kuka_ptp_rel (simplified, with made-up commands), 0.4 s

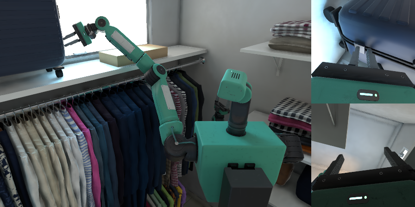R joints 44 -17 11 57 164 -84 110, 713 -137 502, -6 -7 100, 93 36 8, 110. L joints 129 12 53 52 47 67 110, 365 800 942, -26 89 -37, -13 35 93, 20. Torso joints 875. Camera -723 319 1096, 91 2 -41, 2 -100 -1

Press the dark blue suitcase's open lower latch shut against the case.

R: PTP_REL {A1 -0.02, A2 -0.17, A3 -0.14, A4 0.07, A5 -0.15, A6 0.05, A7 -0.16}
L: PTP_REL {A1 -2.56, A2 -0.24, A3 0.92, A4 5.10, A5 1.20, A6 -4.83, A7 -1.94}
L: GRIP(19.4)
